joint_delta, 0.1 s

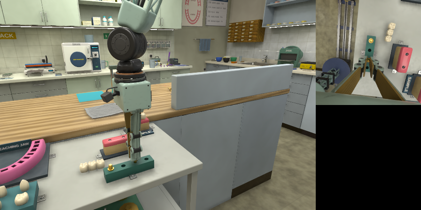R joints -46 38 117 0 25 136, 502 486 71, 0 0 -100, 100 0 0, 10. Torso joints 165. Camera -17 657 408, 85 -43 -31, -45 -89 -1

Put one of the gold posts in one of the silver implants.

R508485484501532491490
